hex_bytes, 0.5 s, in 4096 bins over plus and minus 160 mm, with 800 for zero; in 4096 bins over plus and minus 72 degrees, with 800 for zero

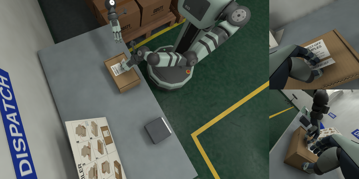R -75 835 611, 11 93 -35, 18 -37 -91, 35, tips 12 15 105, 18 63 105, 4 63 105, -10 64 102. L -37 890 453, -15 91 38, 74 -15 65, 15, tips 13 -28 103, 20 -55 104, 6 -57 104, -8 -34 51. Base. Camera 977, 3 95 31, 100 -3 0

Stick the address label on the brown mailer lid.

80080080080080080090E8008008008008008008008008008008008007FB8448048008008009FF7FE87E8128007B480D7F77B780C80080083B800800800
